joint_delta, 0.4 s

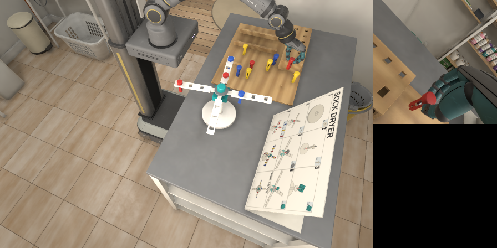R joints -12 47 -12 71 9 26 0, 671 45 968, 1 0 -100, 100 -2 1, 16, tips 13 25 104, 18 55 105, 4 52 105. Torso joints 587. Base. Camera 595 -787 1717, -26 43 -87, 91 40 -7

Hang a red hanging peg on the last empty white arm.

R530346449632488531512485t501507498i499492498m500499500 B500500500
